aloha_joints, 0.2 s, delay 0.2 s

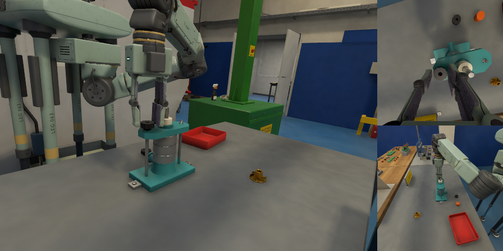R joints -29 109 67 104 65 106 126, 612 -203 161, 0 0 -100, 48 88 0, 37. Torso joints 605. Base. Camera 899 -559 273, -44 86 -27, 88 47 7
[-0.500, 1.903, 1.176, 1.814, 1.137, 1.847, 2.204, 0.31, 0.605, 0.000, 0.000, 0.000]

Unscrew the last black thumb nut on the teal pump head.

[-0.503, 1.912, 1.179, 1.814, 1.131, 1.843, 2.260, 0.00, 0.604, 0.000, 0.000, 0.000]
